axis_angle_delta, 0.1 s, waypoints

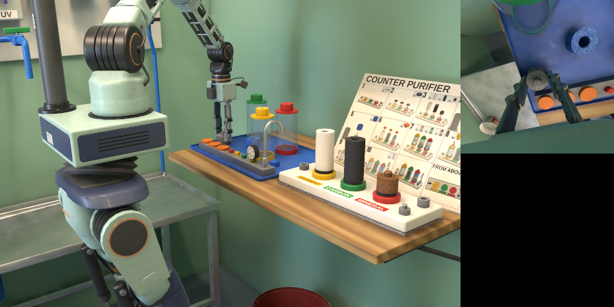R 508 310 41, 0 -1 -100, -1 -100 1, 45. Base. Camera -385 -1095 479, 52 80 -29, 83 -56 -3

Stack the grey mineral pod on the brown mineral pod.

position: -0.3 -0.4 1.5; rotation: 0.37 0.20 0.91 0.7; gripper: 3.6
base: 0.0 0.0 0.0
